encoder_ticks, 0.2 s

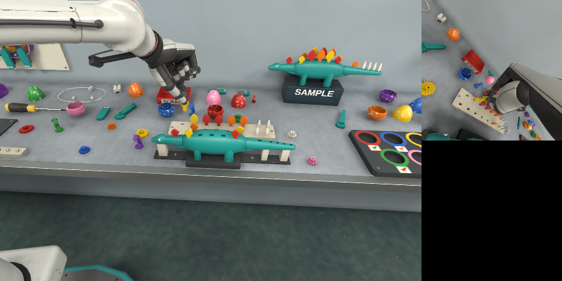R joints 54 -1 101 10 43 -69, 453 -463 129, -1 -35 -94, 97 -24 8, 0, tips 22 58 176, 23 77 178, 9 62 91, -14 58 81, -31 58 73. Torso joints 261. Base. Camera -174 -465 491, 76 -10 -65, -12 -99 1
2664,2039,3199,2160,2542,1259,0,22,58,176,23,77,178,9,62,91,-14,58,81,-31,58,73,261,0,0,2048

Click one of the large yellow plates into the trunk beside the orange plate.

2735,2029,3177,2188,2612,1163,0,28,102,153,32,34,153,9,64,89,-14,60,79,-31,59,72,261,0,0,2048
